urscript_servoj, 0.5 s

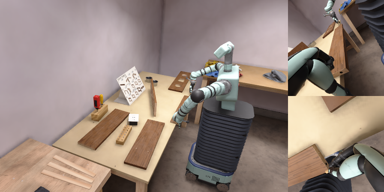R joints 20 79 -38 98 134 -76 104, 363 -321 773, -21 93 -31, 6 -31 -95, 0, tips 14 35 103, 18 45 105, 3 44 105. L joints 83 86 -129 107 6 37 33, 347 295 763, -5 -27 -96, -30 92 -25, 36, tips 13 14 102, 17 -35 54, 5 -33 54. Torso joints 209. Base. Camera 116 1752 1787, 32 -82 -47, -92 -38 4
servoj([0.3561, 1.3831, -0.6654, 1.7112, 2.3399, -1.3182, 1.8095]) # right
rq_move(255) # right
set_thumb([0.014, 0.035, 0.103]) # right
set_index([0.018, 0.045, 0.105]) # right
set_middle([0.003, 0.044, 0.105]) # right
servoj([1.4450, 1.4965, -2.2461, 1.8737, 0.1067, 0.6533, 0.5800]) # left
rq_move(142) # left
set_thumb([0.013, 0.014, 0.102]) # left
set_index([0.017, -0.035, 0.054]) # left
set_middle([0.005, -0.033, 0.054]) # left
set_torso([0.209])
set_base([0.000, 0.000, 0.0000])

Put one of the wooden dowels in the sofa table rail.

servoj([0.3105, 1.3878, -0.7117, 1.6489, 2.4712, -1.3094, 1.9468]) # right
set_thumb([0.013, 0.042, 0.101]) # right
set_index([0.018, 0.040, 0.103]) # right
set_middle([0.004, 0.041, 0.103]) # right
servoj([1.3032, 1.3663, -2.1882, 1.6943, -0.0231, 0.8164, 0.4822]) # left
set_index([0.017, -0.034, 0.054]) # left
set_torso([0.208])
